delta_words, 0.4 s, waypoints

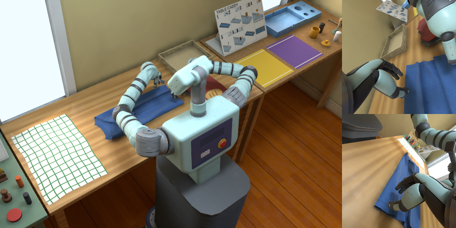R 125 1427 1466, 0 100 0, -86 0 -51, 32, tips 13 17 105, 18 62 105, 3 62 105. L 0 1402 1524, 0 100 0, -31 0 -95, 32, tips 12 -17 104, 18 -61 106, 3 -61 105. Base. Camera 1491, 4 73 68, 100 -6 0

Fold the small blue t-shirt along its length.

R right 1 down 16 near 1 ccw 5 open 1i500500500m500500500 L right 37 down 33 away 51 tipaway 1 cw 14 open 1t500500500i500500500m500500500 B500500500
